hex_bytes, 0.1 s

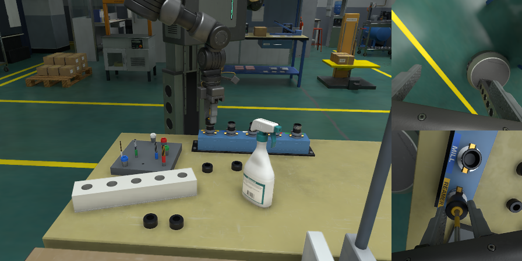R 52 384 1008, 0 100 0, 41 0 -91, 34. L 649 61 1520, 0 100 0, -79 0 -61, 110. Base. Camera 503, 0 39 92, 100 0 0

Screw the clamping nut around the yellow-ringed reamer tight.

8008008007F9808A8CC6E800800800800800800000800800800
